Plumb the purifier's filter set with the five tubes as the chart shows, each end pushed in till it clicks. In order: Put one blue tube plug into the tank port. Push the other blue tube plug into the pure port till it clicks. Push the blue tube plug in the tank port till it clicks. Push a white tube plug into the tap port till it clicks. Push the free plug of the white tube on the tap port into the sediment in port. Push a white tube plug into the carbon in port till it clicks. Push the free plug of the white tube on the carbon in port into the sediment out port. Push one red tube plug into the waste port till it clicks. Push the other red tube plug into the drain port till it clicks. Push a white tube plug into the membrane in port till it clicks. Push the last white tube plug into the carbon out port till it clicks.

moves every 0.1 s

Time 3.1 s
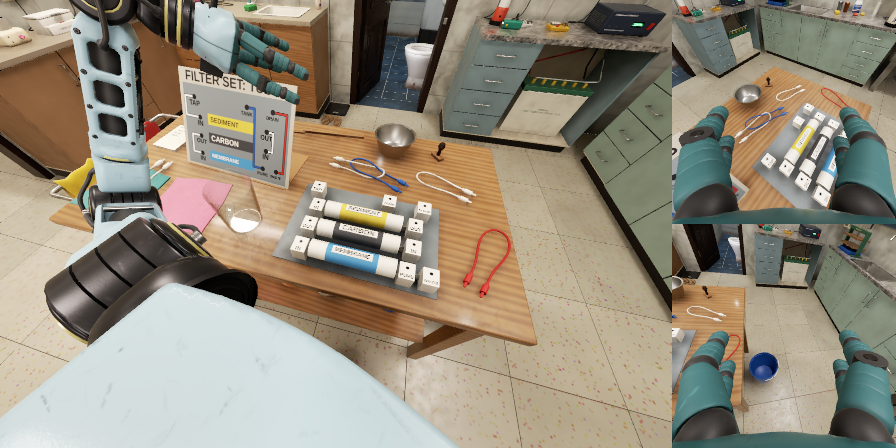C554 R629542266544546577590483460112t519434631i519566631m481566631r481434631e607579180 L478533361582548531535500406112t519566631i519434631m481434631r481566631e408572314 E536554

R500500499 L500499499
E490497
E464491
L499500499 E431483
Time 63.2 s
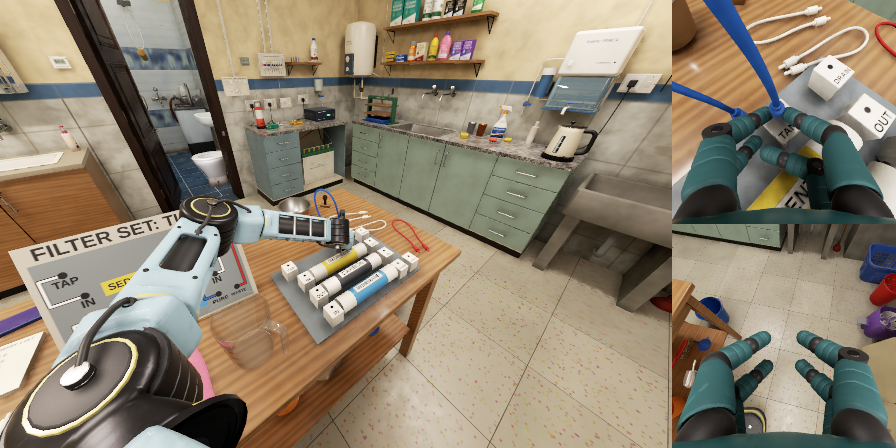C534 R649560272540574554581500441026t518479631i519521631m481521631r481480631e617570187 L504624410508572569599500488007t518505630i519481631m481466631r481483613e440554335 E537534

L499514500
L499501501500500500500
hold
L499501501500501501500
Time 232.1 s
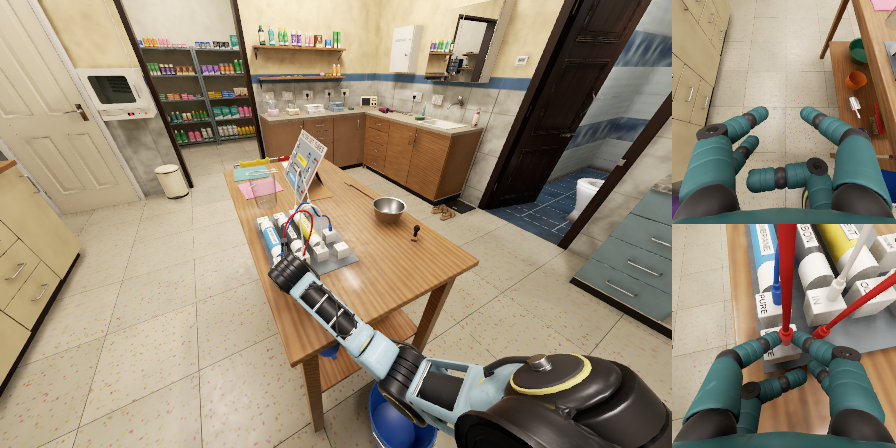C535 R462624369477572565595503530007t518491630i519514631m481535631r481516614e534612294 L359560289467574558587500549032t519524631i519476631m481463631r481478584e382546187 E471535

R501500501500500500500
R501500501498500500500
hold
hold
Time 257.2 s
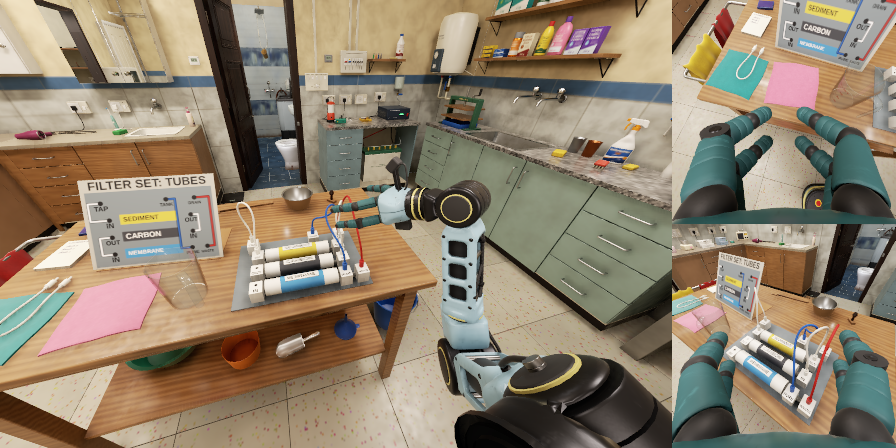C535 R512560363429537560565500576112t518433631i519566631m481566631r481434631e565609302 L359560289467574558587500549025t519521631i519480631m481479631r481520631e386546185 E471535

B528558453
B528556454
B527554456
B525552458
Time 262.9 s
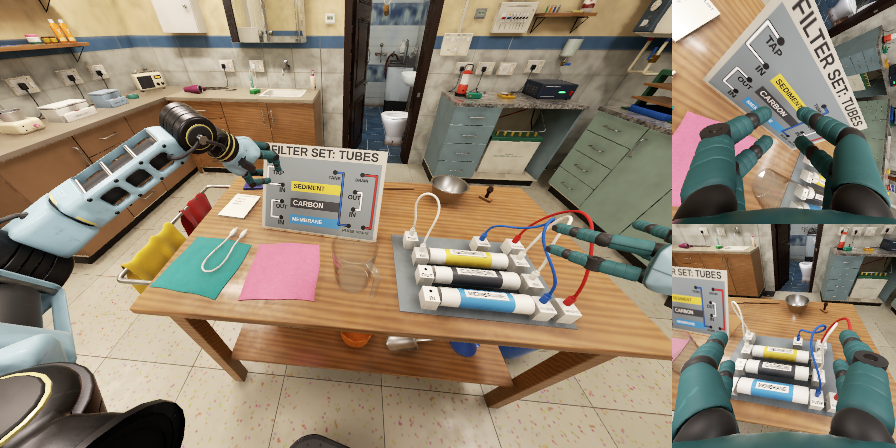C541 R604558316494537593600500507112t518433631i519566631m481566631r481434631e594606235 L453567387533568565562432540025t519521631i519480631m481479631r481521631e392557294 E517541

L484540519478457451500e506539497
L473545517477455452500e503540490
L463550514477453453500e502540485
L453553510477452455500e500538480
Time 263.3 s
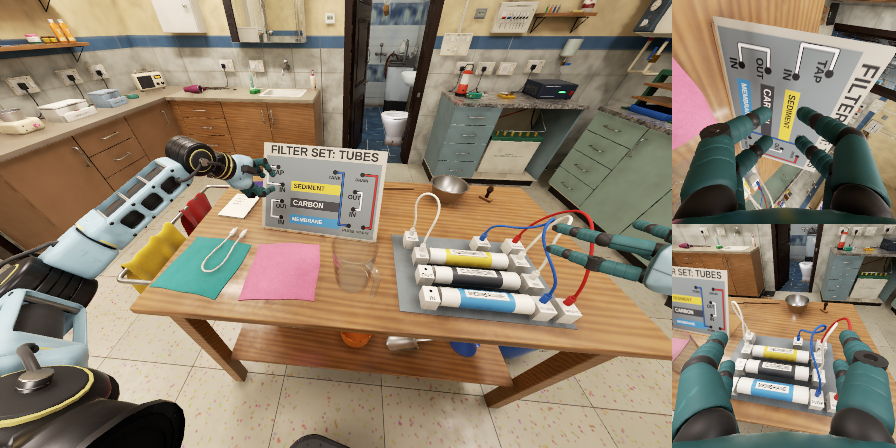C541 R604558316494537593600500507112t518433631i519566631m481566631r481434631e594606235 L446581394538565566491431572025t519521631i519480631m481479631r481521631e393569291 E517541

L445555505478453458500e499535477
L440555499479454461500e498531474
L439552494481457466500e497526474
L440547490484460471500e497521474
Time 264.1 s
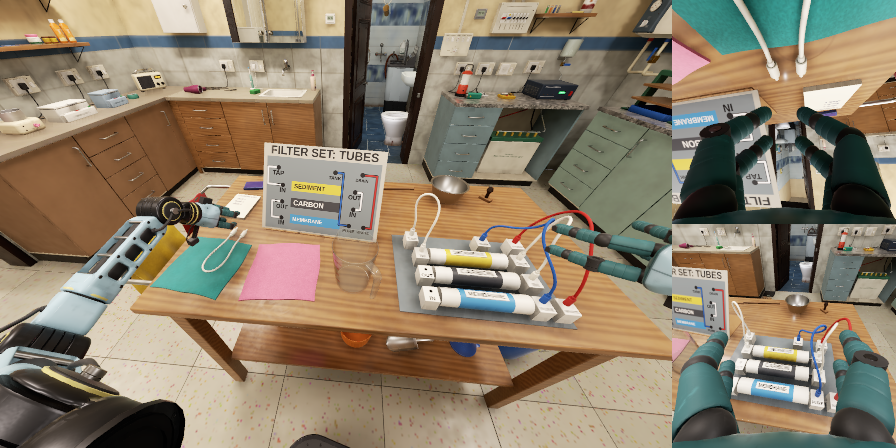C541 R605558316494537593600500507112t518433631i519566631m481566631r481434631e594607235 L411612391524566571407496535025t519521631i519480631m481479631r481521631e392585276 E517541

L487508495497492496500
L495503497
hold
L501499499500500500500
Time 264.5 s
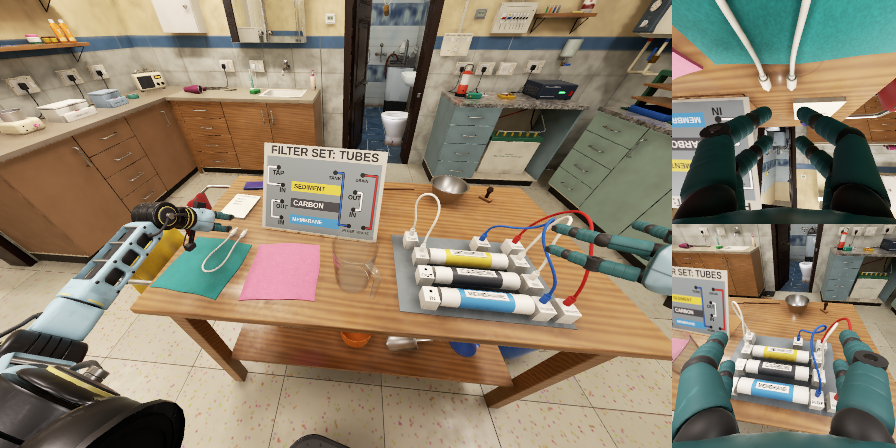C541 R605558316494537593600500507112t518433631i519566631m481566631r481434631e594607235 L407614390521567571404500529025t519521631i519480631m481479631r481521631e392586274 E517541

hold
hold
L499507507500498500500
L498516516500496500500
L499525521500495500500
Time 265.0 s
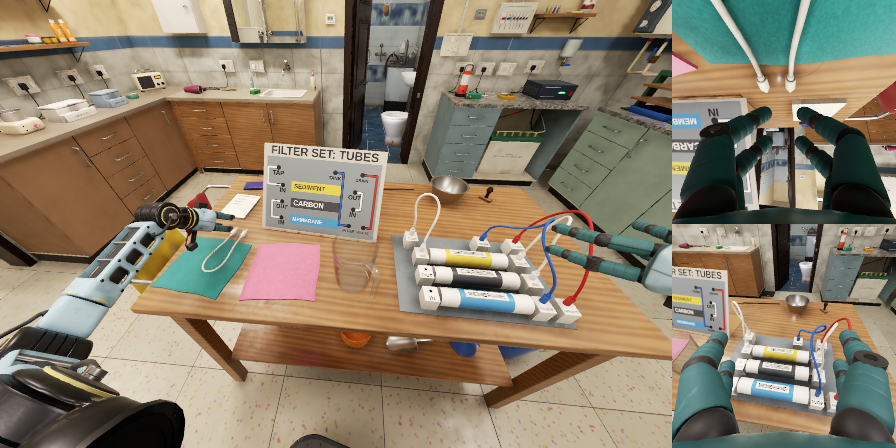C541 R605558316494537593600500507112t518433631i519566631m481566631r481434631e594607236 L407616392520567571404500527025t519521631i519480631m481479631r481521631e393586277 E517541

L500528522
L501527516501497500500
L501523510
L501519505
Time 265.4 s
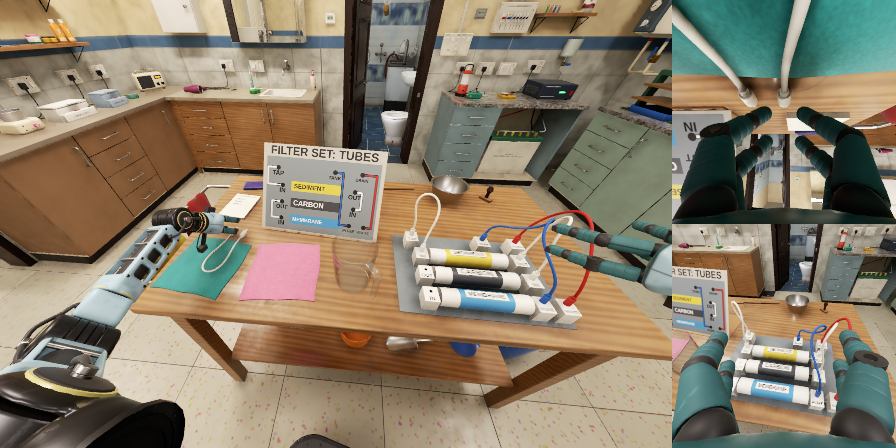C541 R604558316494537593600500507112t518433631i519566631m481566631r481434631e594607235 L406626398518567572403501524025t519521631i519479631m481479631r481521631e398589281 E517541

L501514502
L501509500
hold
hold
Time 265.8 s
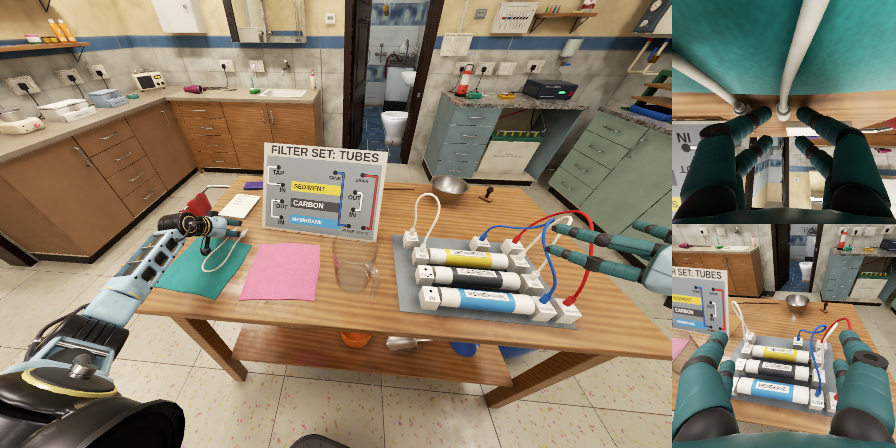C541 R604558316494537593600500507112t518433631i519566631m481566631r481434631e594607235 L406629399518566573403500523025t519521631i519480631m481479631r481521631e400590282 E517541

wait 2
Lt500496500i500504500m500505500r500496500
hold
Lt500495500m500505500r500496500
Lt500495500i500505500m500505500r500496500
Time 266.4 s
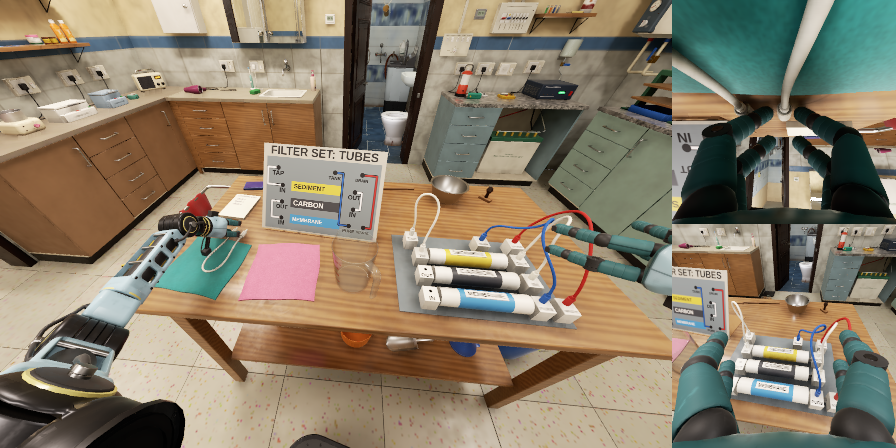C541 R604558316494537593600500507112t518433631i519566631m481566631r481434631e594607236 L407629399518566573403500523020t518517631i519481631m481484631r481517631e399590283 E517541

Lt500495500m500505500r500496500
Lt500495500i500505500m500505500r500496500
Lt500495500i500506500m500505500r500496500
Lt500497500m500505500r500496500
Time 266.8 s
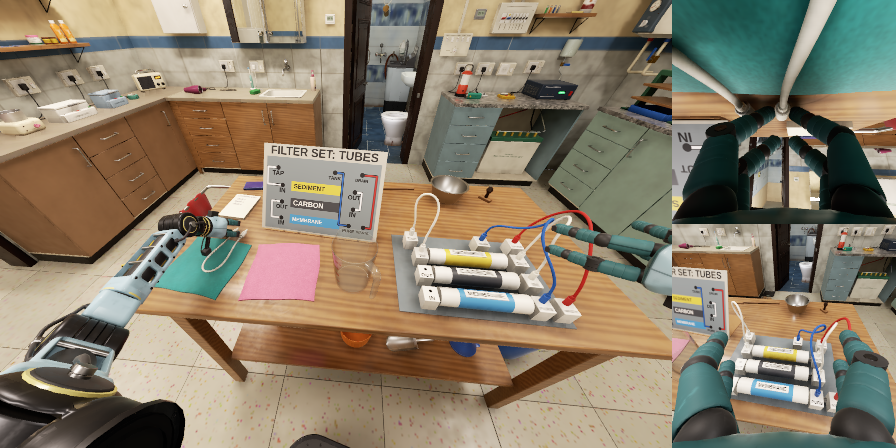C541 R604558316494537593600500507112t518433631i519566631m481566631r481434631e594607236 L407629399518566573403500523012t518512631i519484632m481489631r481513631e399590283 E517541

Lt500501500i500501499m500505500r500496500
Lm500505500r500496500
Lr500496500
Lr500496501
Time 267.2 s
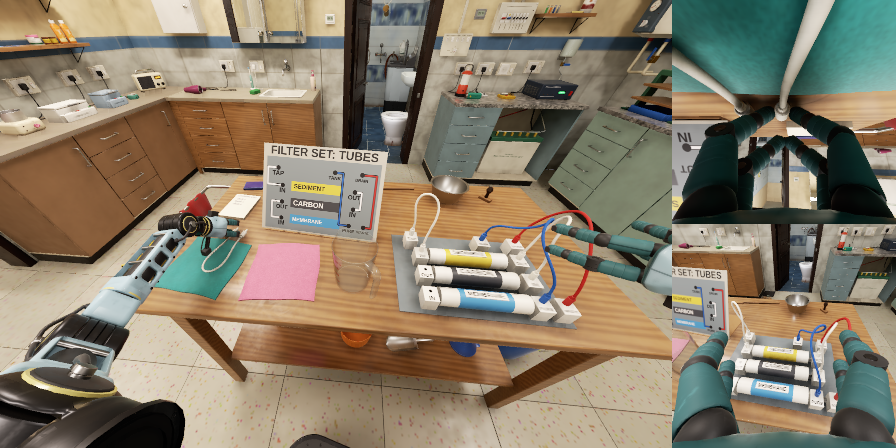C541 R604558316494537593600500507112t518433631i519566631m481566631r481434631e594607236 L407629399518566573403500523013t518512631i519483631m481494632r481509631e399590283 E517541

Lt500499500m500502499r500499500
Lt500489495i500517493m500517491r500485492
Lt500480489i500531483m500530479r500471480
Lt500474484i500539474m500537469r500464471
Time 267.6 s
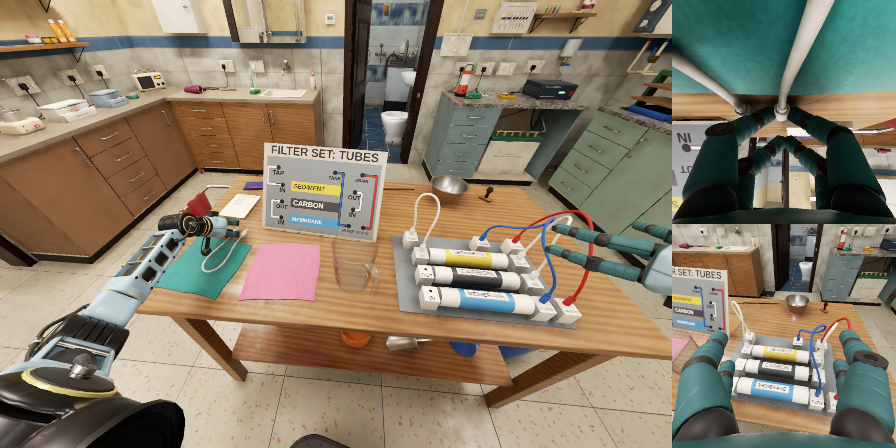C541 R604558316494537593600500507112t518433631i519566631m481566631r481434631e594607235 L407629399518566573403500523009t518510630i519485630m481496631r481506631e400590282 E517541

Lt500476486
Lm500536470
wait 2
Lt500479489m500504496r500490495
Lm500493500r500485493
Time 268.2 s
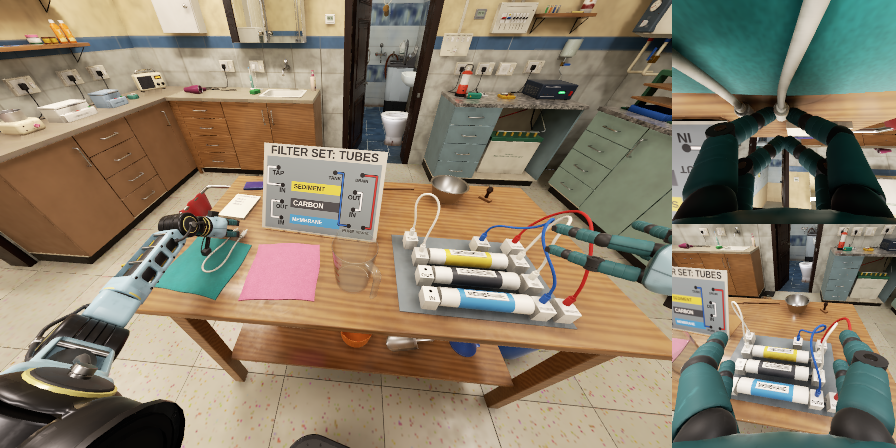C541 R604558316494537593600500507112t518433631i519566631m481566631r481434631e594607235 L407629399518566573403500523007t518509629i519485630m481494631r481506630e400590282 E517541

Lm500493500
Lm500491500r500486492
Lt500478488m500491500r500487492
Lm500491500r500490492
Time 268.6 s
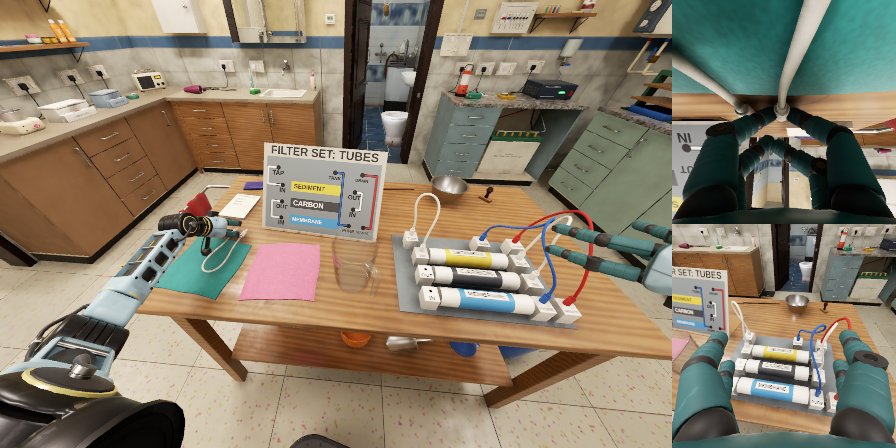C541 R604558316494537593600500507112t518434631i519566631m481566631r481434631e594607235 L407629399518566573403500523007t518509630i519486630m481480632r481491623e400590282 E517541

Lm500490500r500492493
Lm500490500r500495494
hold
hold
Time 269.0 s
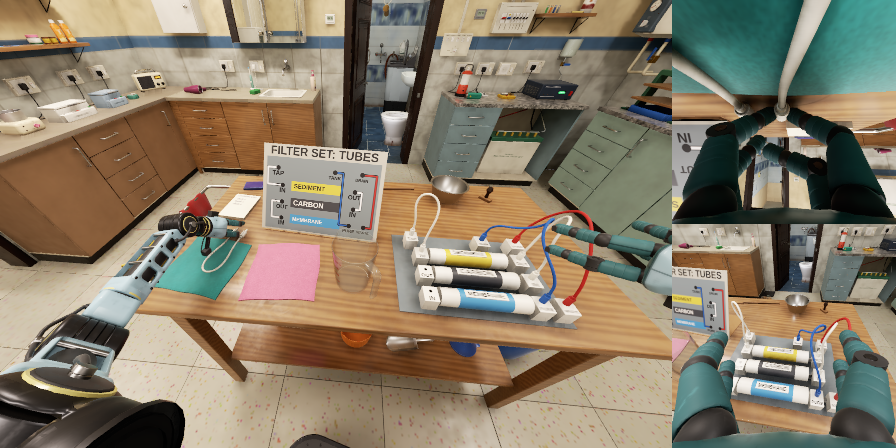C541 R604558316494537593600500507112t518434631i519566631m481566631r481434631e594607235 L407629399518566573403500523007t518509630i519486630m481470632r481485616e400590282 E517541

hold
hold
L502484499
L507468498
L521453494
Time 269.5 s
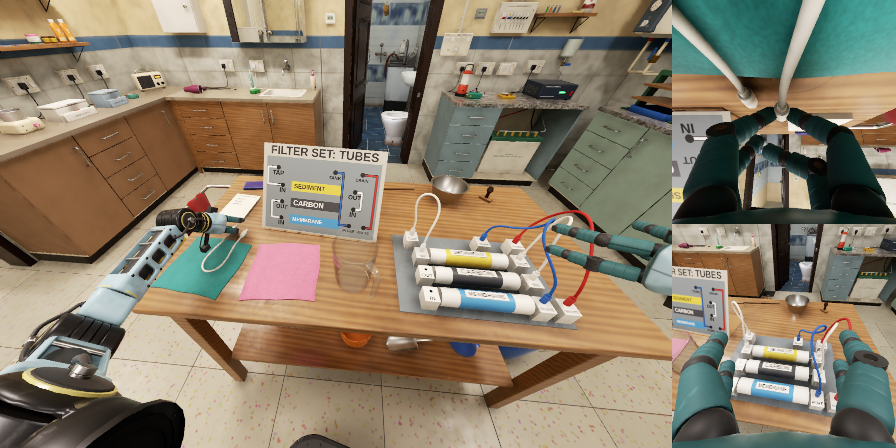C541 R605558316494537593600500507112t518434631i519566631m481566631r481434631e594607235 L408624399517567573403500523007t518509630i519486630m481469632r481485616e399589282 E517541

L535448490500501501500
L546448487500502502500
L551448487500503503500
L552449486501506505500
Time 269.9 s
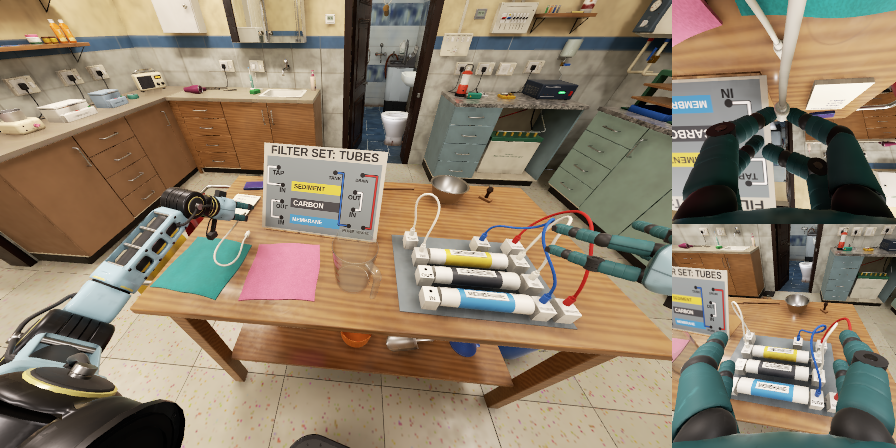C541 R604558316494537593600500507112t518433631i519566631m481566631r481434631e594607235 L422607395517567572403498525007t518509630i519486630m481469632r481485616e396586282 E517541

L552449486502509508500
L553449485503513511500
L553449485503515513500
L554450485503516515500
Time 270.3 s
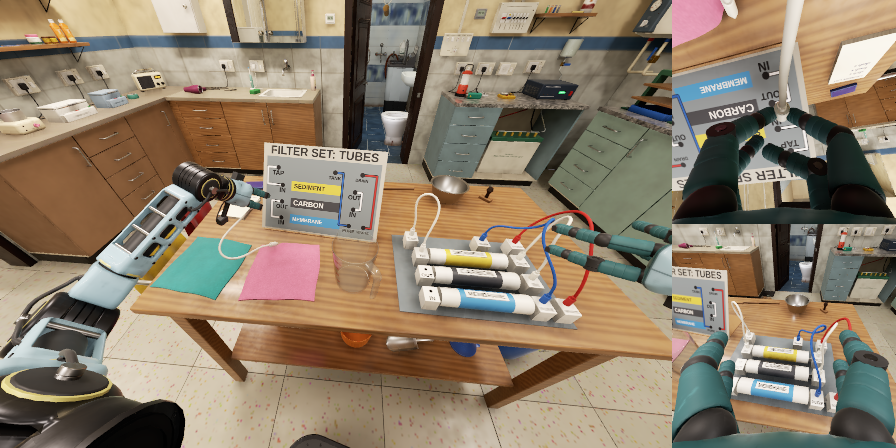C541 R604558316494537593600500506112t518433631i519566631m481566631r481434631e594607235 L440590391518567572409485537007t518509630i519486630m481469632r481485616e397582287 E517541

L554450485503517516500
L554451485503519518500
L555451484503520519500
L555453483504522520500
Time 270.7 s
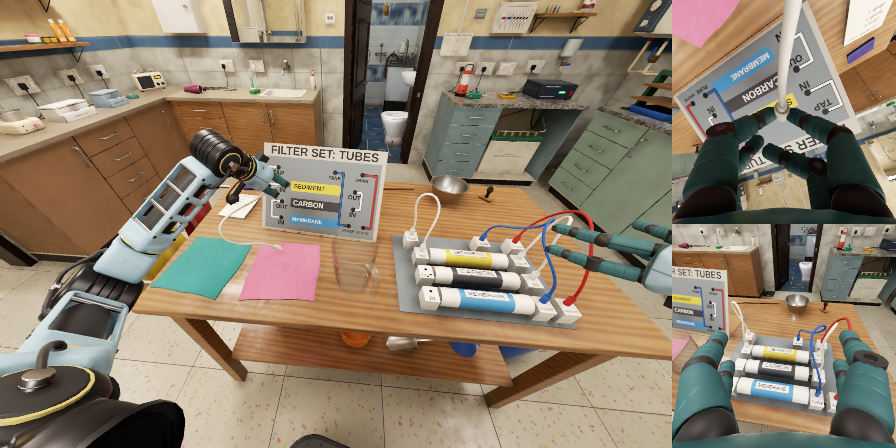C541 R604558316494537593600500506112t518433631i519566631m481566631r481434631e594607235 L458575387519569570423466554007t518509630i519486630m481469632r481485616e403577298 E517541

L556454483504523521500
L556456482504524523500
L557457481505525524500
L558460480505526525500
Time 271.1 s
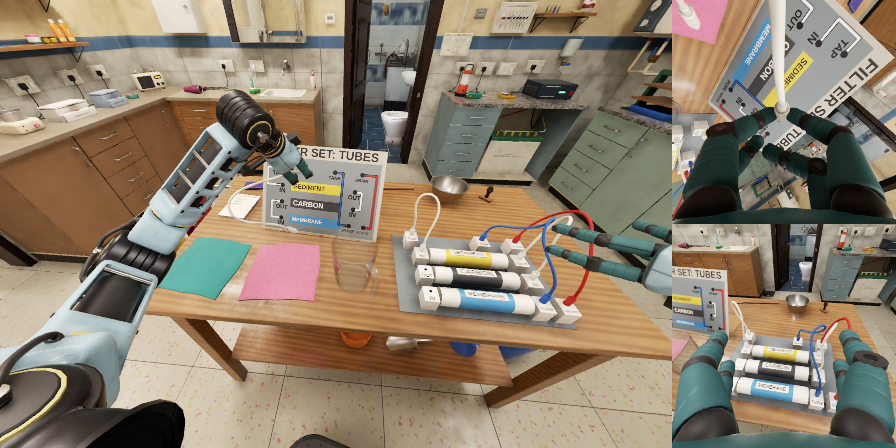C541 R604558316494537593600500506112t518433631i519566631m481566631r481434631e594607235 L477560381519571568453446570007t518509630i519486630m481469632r481485616e415570309 E517541

L558463479505527526500
L558468478505528527500
L556473478505528527500e536463516
L554480477506528527500
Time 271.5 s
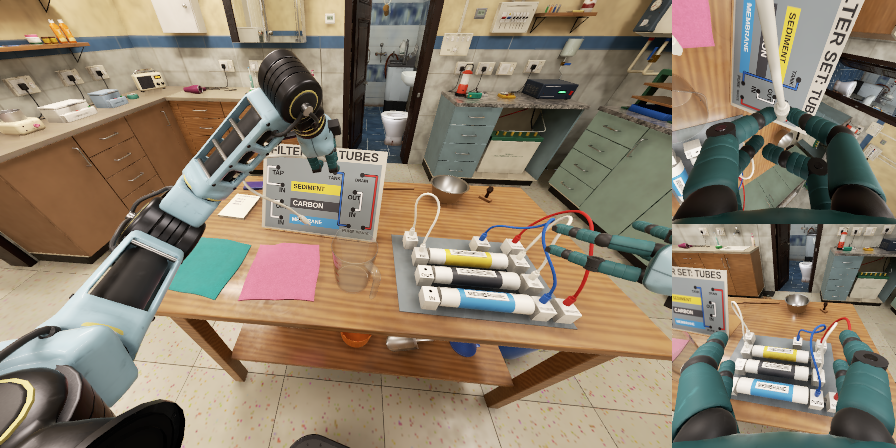C541 R604558316494537593600500506112t518433631i519566631m481566631r481434631e594606235 L496550375517573566495434575007t518509630i519486630m481469632r481485616e429559317 E517541

Re501500500 L552486476506528526500e531465508
Re501499500 L550494475505529526500e530469505
L548501475505529527500
L547509474505528527500
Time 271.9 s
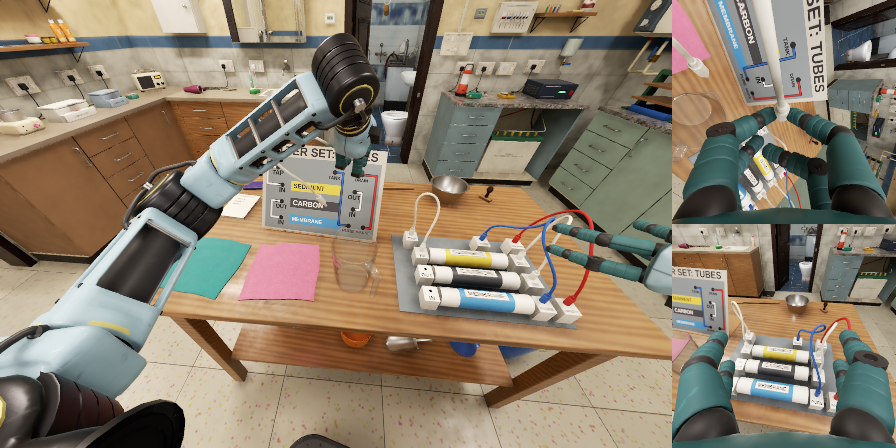C541 R604558316494537593600500506112t518433631i519566631m481566631r481434631e594606235 L513549367515575565540436565007t518509630i519486630m481469632r481485616e439548320 E517541

L546516472505528527500
L544525471505528526500
L543532469505528526500
L541540468505528526500
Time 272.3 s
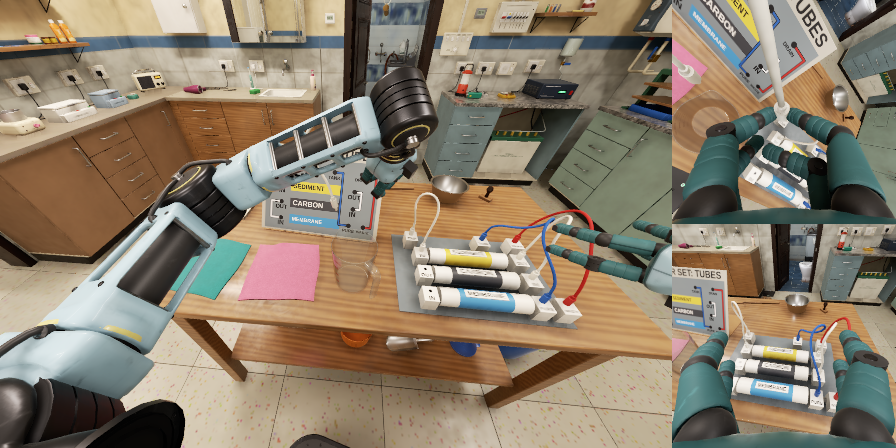C541 R604558316494537593600500506112t518434631i519566631m481566631r481434631e594606235 L528557358512575564575451544007t518509630i519486630m481469632r481485616e449545320 E517541

L540545467505527526500
L537550467504526525500
L535553467504525523500
L533555468504523521500
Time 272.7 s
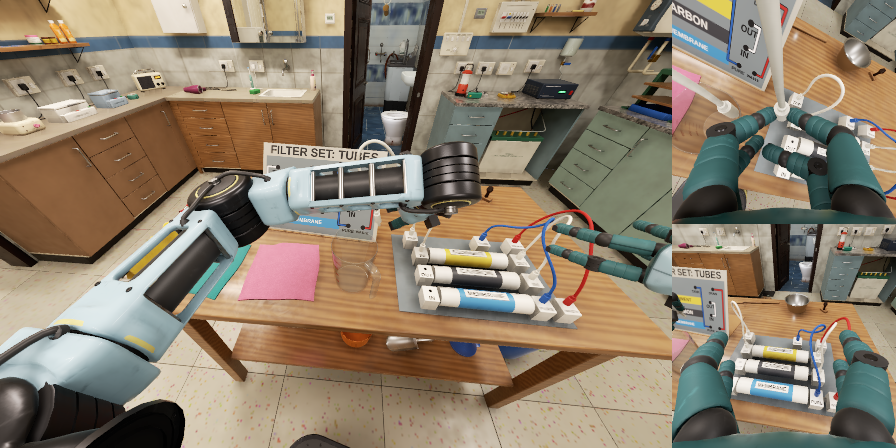C541 R604558316494537593600500506112t518433631i519566631m481566631r481434631e594606235 L541574348509575565595474516007t518509630i519486630m481469632r481485616e460547318 E517541

L531557469504520519500
L530558469503518517500
L528559470502516515500
L527559470502513512500
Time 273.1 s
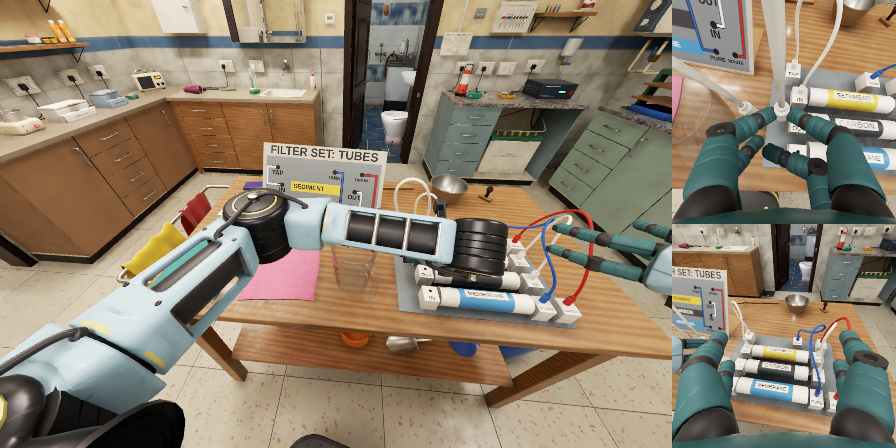C541 R604558316494537593600500506112t518433631i519566631m481566631r481434631e594606235 L551594338507575566600494496007t518509630i519486630m481469632r481485616e470552315 E517541

L525557471501510509500
L522549474
L517539480500503502500
L510524487
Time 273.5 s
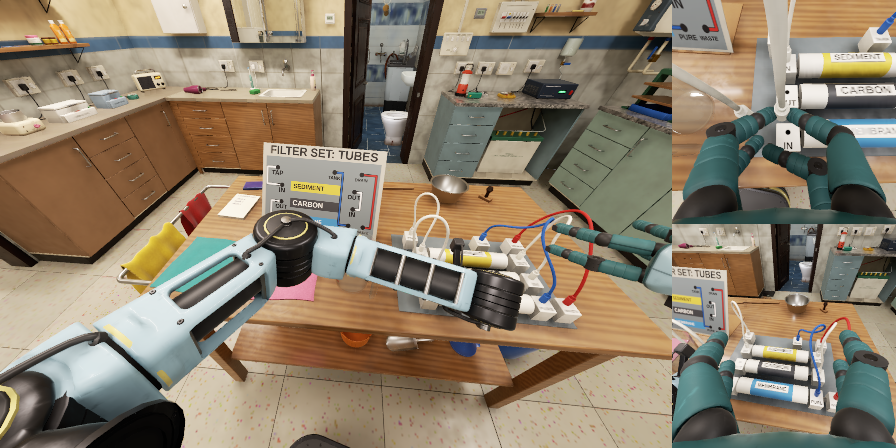C541 R604558316494537593600500506112t518433631i519566631m481566631r481434631e593606235 L559610331507575566599501489007t518509630i519486630m481469632r481485616e480559310 E517541

hold
L500503497
hold
hold
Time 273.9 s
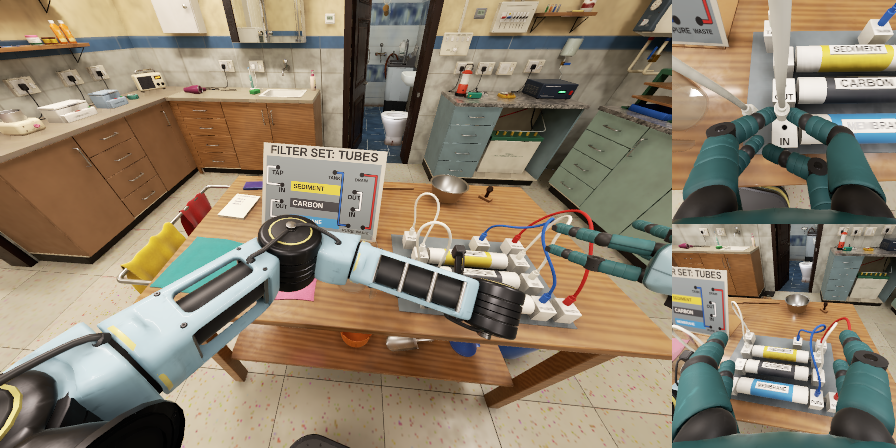C541 R604558316494537593600500507112t518433631i519566631m481566631r481434631e594606235 L560612330507575566599501488007t518509630i519486630m481469632r481485616e481560309 E517541

hold
hold
hold
L498500500
hold
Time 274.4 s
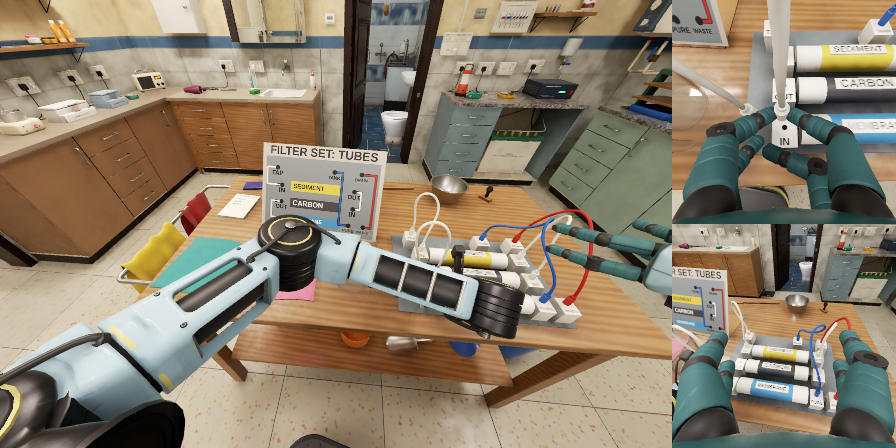C541 R604558316494537593600500507112t518434631i519566631m481566631r481434631e593606235 L559612330507575566599501489007t518509630i519486630m481469632r481485616e481560309 E517541

hold
hold
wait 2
L499501498
L499503497
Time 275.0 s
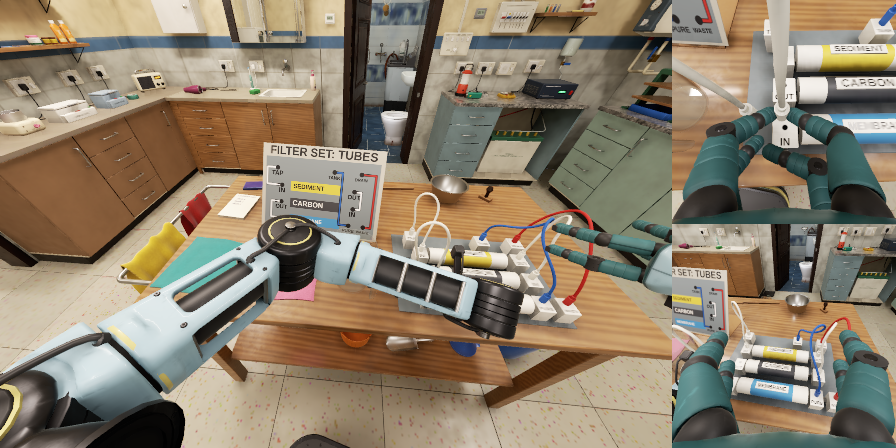C541 R604558316494537593600500507112t518433631i519566631m481566631r481434631e593606235 L559612330507575566599501489007t518509630i519486630m481469632r481485616e481561309 E517541

L499505496
L500506496501500499500
L500506496
L500506496
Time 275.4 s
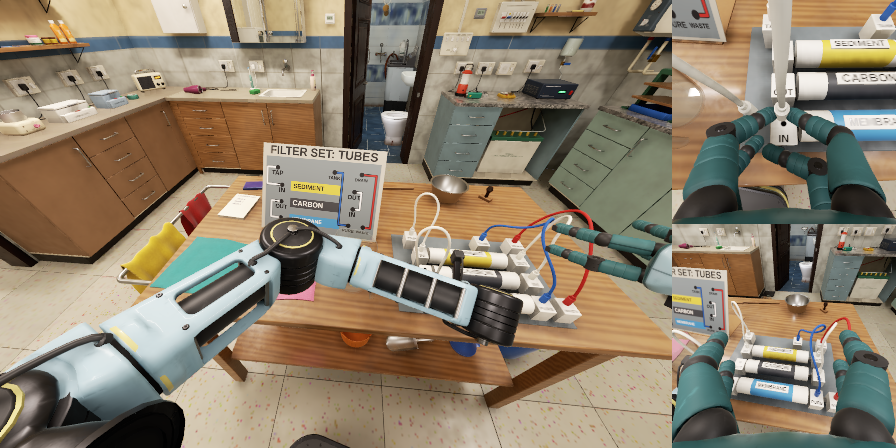C541 R604558316494537593600500507112t518433631i519566631m481566631r481434631e593606235 L560614328508574566599500488007t518509630i519486630m481469632r481485616e482562308 E517541

L499505496
L499505497
L499506497
L499506498
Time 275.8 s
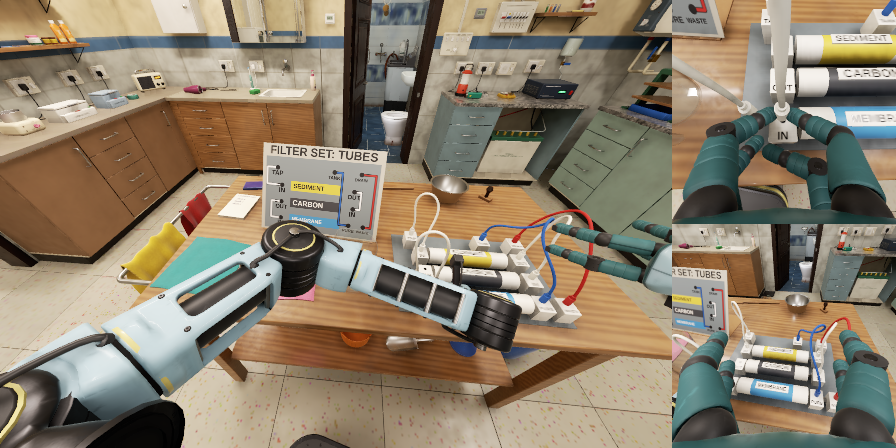C541 R604558316494537593600500507112t518433631i519566631m481566631r481434631e594606235 L560616328508574567599500489007t518509630i519486630m481469632r481485616e482563308 E517541

L499507499
L499507500
L499507500
L499506500
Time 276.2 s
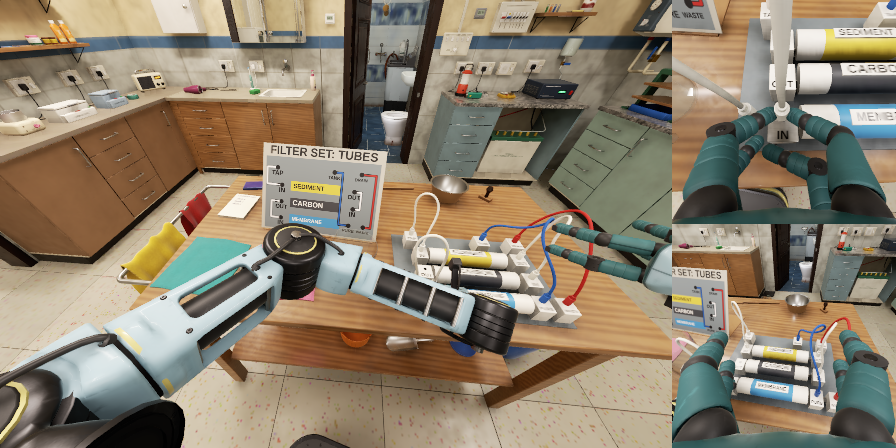C541 R604558316494537593600500507112t518433631i519566631m481566631r481434631e593606235 L560619328508574567599500489007t518509630i519486630m481469632r481485616e482564308 E517541

L499506500
L499506500
L499506500
L498507500
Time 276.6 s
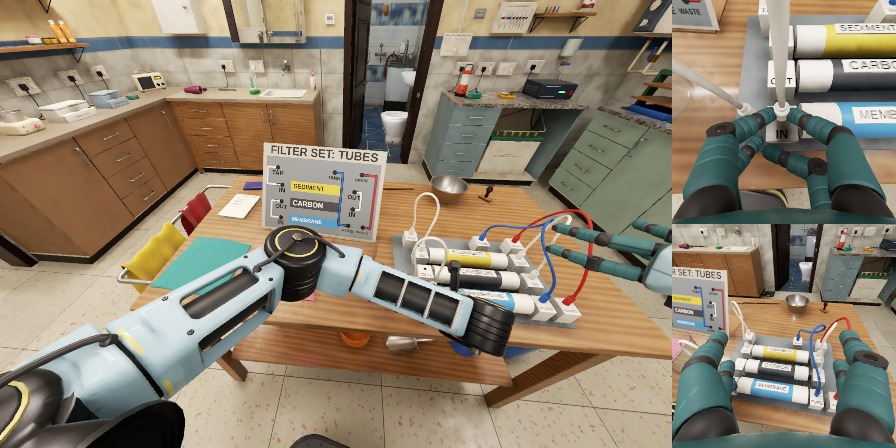C541 R604558316494537593600500507112t518433631i519566631m481566631r481434631e594606236 L560621328508574567599500488007t518509630i519486630m481469632r481485616e482565307 E517541

L498508500
L499508500
L499508500
L498509500
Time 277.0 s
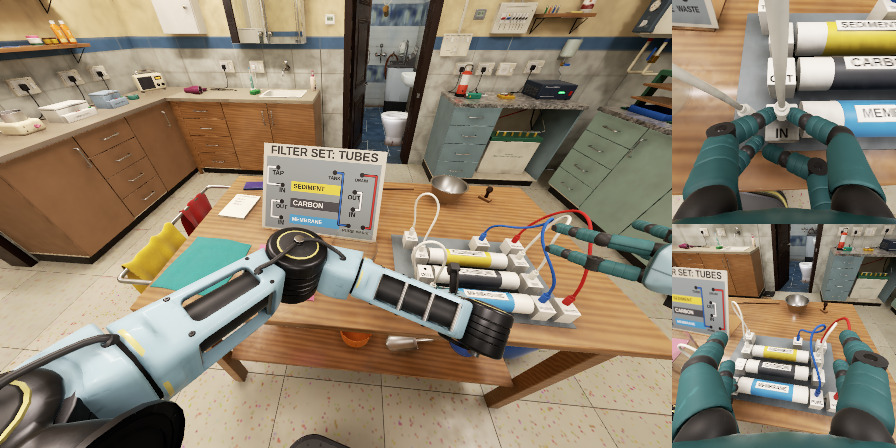C541 R604558316494537593600500507112t518433631i519566631m481566631r481434631e594607236 L560622328508574567599500489007t518509630i519486630m481469632r481485616e483565307 E517541

L498510501
L499511501
L499510501
L499511500
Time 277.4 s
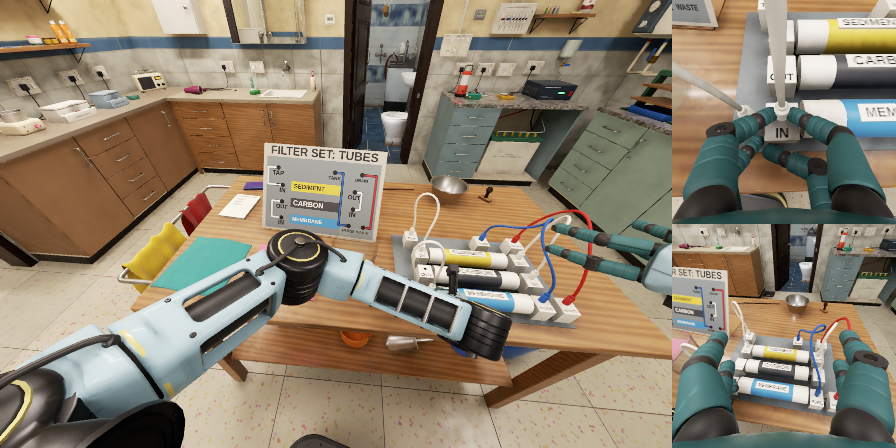C541 R604558316494537593600500507112t518433631i519566631m481566631r481434631e594607236 L561623329508573568599500489007t519509630i519486630m481469632r481485616e483566307 E517541

L499500500499500500500
Lm500494499r500497495
hold
Lr500497495
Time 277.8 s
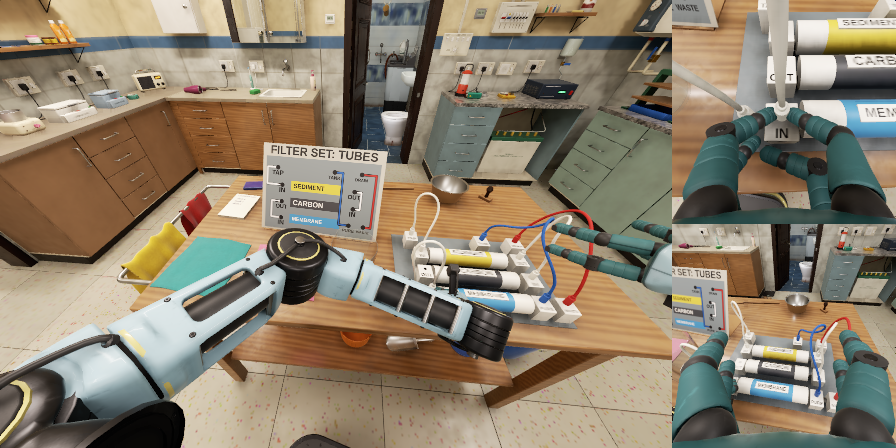C541 R604558316494537593600500507112t518433631i519566631m481566631r481434631e594606236 L560623328508573568599500489007t518509630i519486630m481464631r481483612e483566307 E517541

Lr500498495
Lr500498495
L498501500r500498495
L498503500499500500500
L498505500
hold
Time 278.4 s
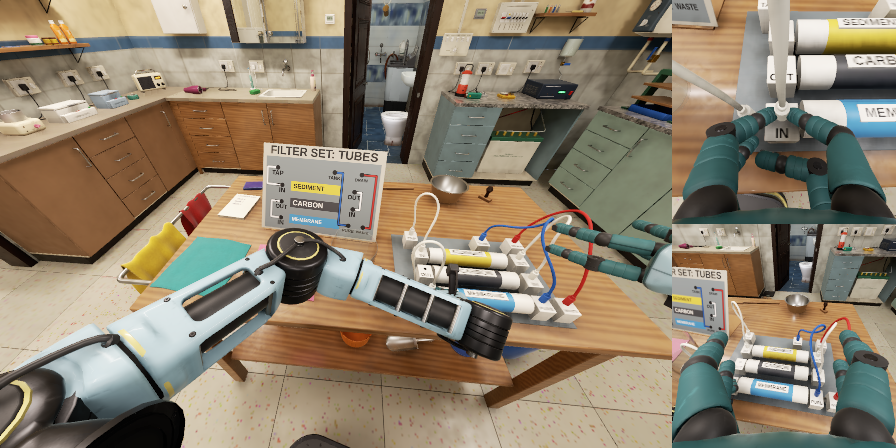C541 R604558316494537593600500507112t518434631i519566631m481566631r481434631e594606236 L560623328508573567599500489007t518509630i519486630m481463631r481480606e483566307 E517541

hold
L499500500
L499497500
L499496500
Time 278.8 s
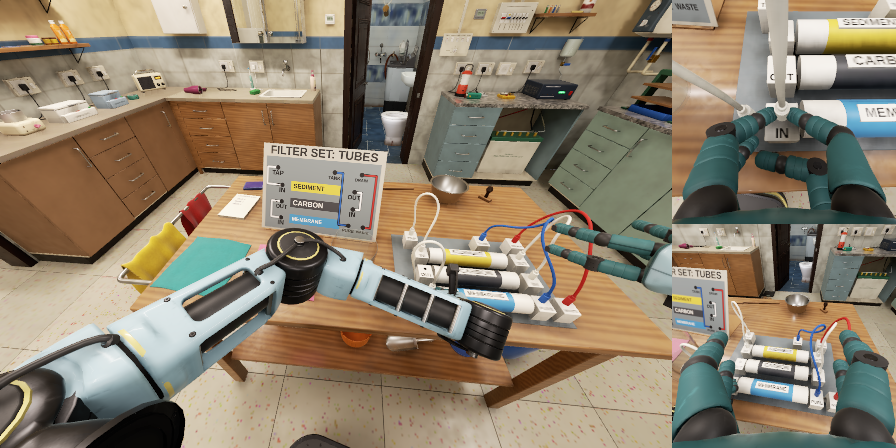C541 R604558316494537593600500507112t518434631i519566631m481566631r481434631e594606236 L560623328508574567599500489007t518509630i519486630m481463631r481480605e483566307 E517541

hold
L498497500
hold
hold
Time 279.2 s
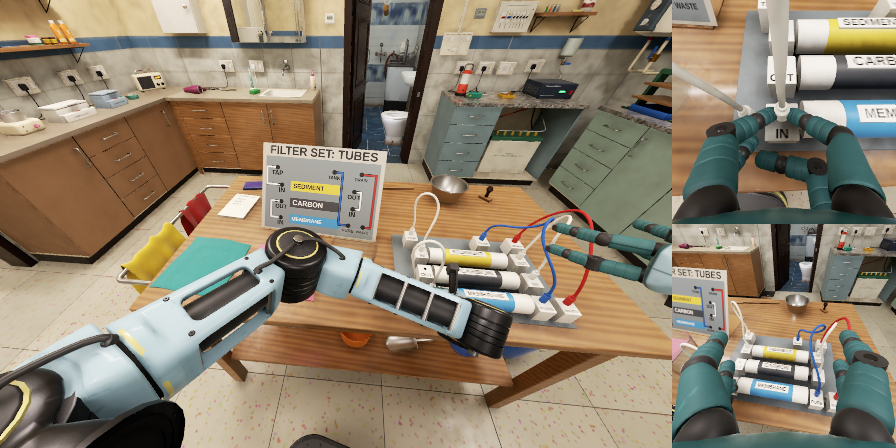C541 R604558316494537593600500507112t518433631i519566631m481566631r481434631e593606235 L560622328508574567599500489007t518510630i519486630m481463631r481480605e482565307 E517541

Lt500496497i500517491r500499495
Lt500514499i500493499
Lt500512498i500494498r500499495
Lt501512498i500494498r500499495
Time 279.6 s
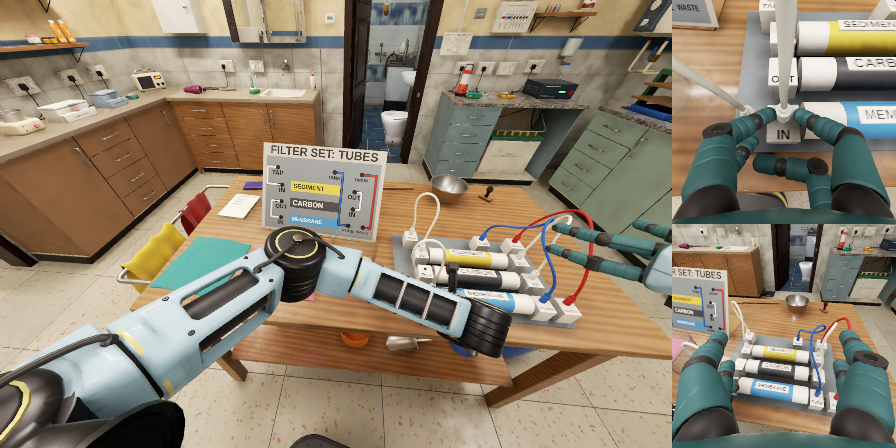C541 R604558316494537593600500507112t518433631i519566631m481566631r481434631e594606235 L560622328508574567599500489020t518519629i519483629m481463631r481479601e482565307 E517541

Lt500507501i500490501r500500495
Lt500502502i500494502r500500494
Lt500499502r500500494
Lt501498503r500500494
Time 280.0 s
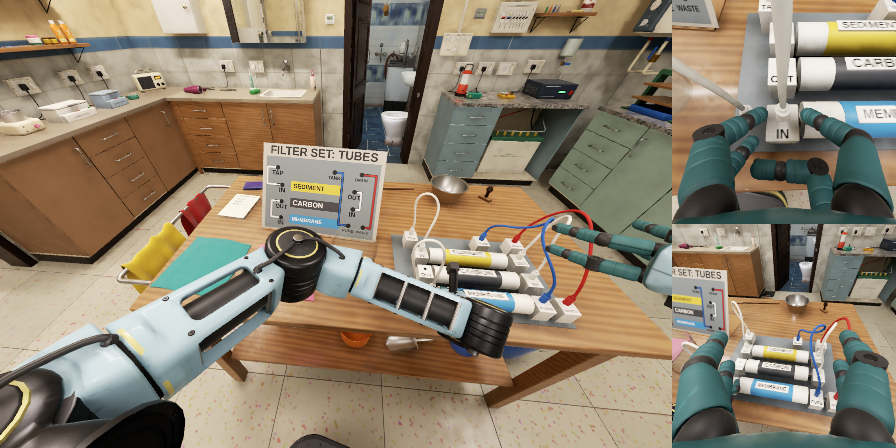C541 R604558316494537593600500507112t518434631i519566631m481566631r481434631e594606236 L560622328508574567599500489033t518524630i519475630m481463631r481479594e482565307 E517541

Lt501497504i500501501r500500494
Lt501497504i500501501r500500494
Lr500500494
Lt498500500
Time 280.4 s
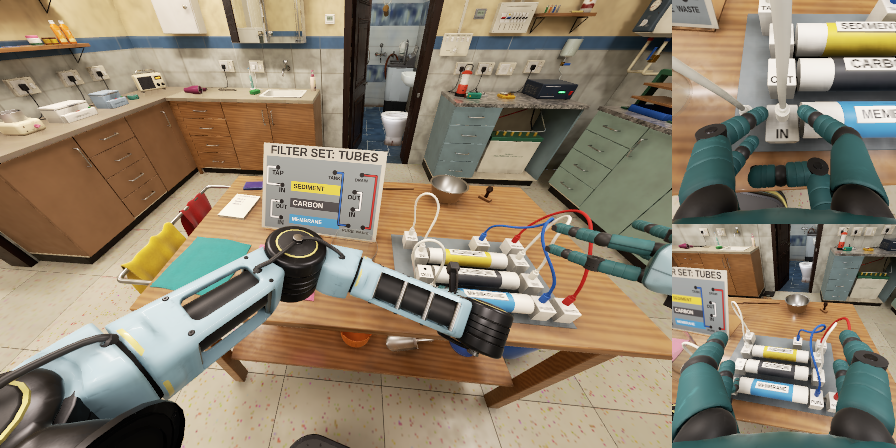C541 R604558316494537593600500507112t518434631i519566631m481566631r481434631e594606236 L560622328508574567599499489029t520521634i519476631m481463631r481479587e482565307 E517541

Lt497502497
Lt496508495
L497496492499501501500t499498498i500504500m500517500r500528540
L494485480499502501500t500496500r500540546
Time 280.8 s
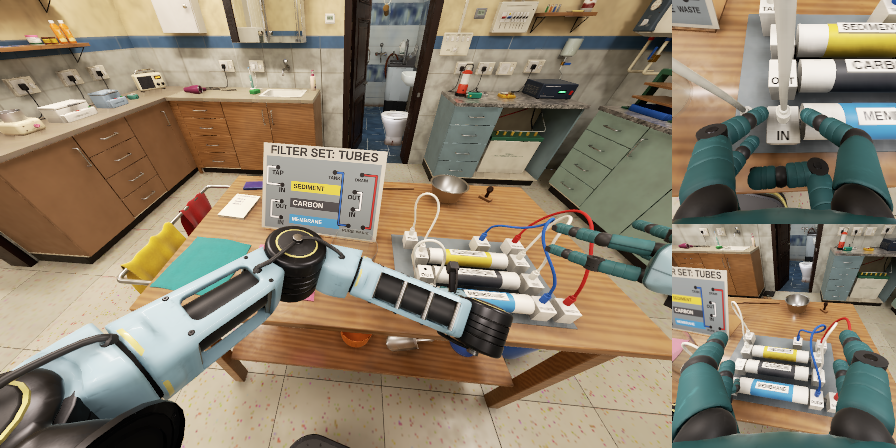C541 R604558316494537593600500507112t518433631i519566631m481566631r481434631e594606235 L560622328508574567599500489032t517525630i519477631m481466631r481481594e482565307 E517541

L483478478499509501500t501494501r500534534
L466478485498519501500t501498500r500525514
L456485497497526501500r500513505
L457494508496526502500t500501500r500507503
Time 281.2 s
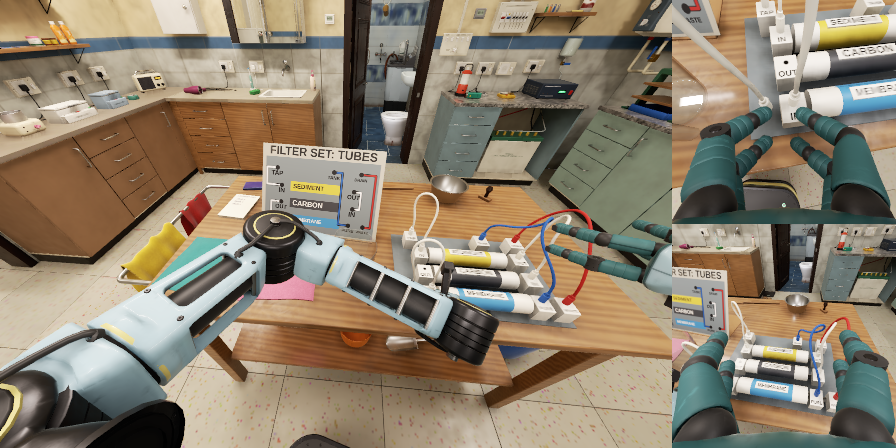C541 R604558316494537593600500507112t518434631i519566631m481566631r481434631e593606236 L552615323519575563596500472023t518520631i519480631m481479631r481517629e471561314 E517541

L469500510497520502500
L483501507
L493501502499505501500
L497500500
